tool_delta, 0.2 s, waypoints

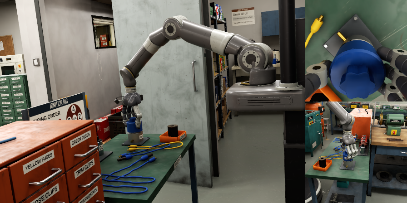R -137 395 1765, 0 100 0, -45 0 89, 77, tips 0 -49 176, 30 41 178, 0 51 178, -30 42 178. Base. Camera 502, -1 16 99, 100 9 0

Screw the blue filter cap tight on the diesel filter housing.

R499502501499499551485t500530493i500489498m500478497r500488498 B500500500
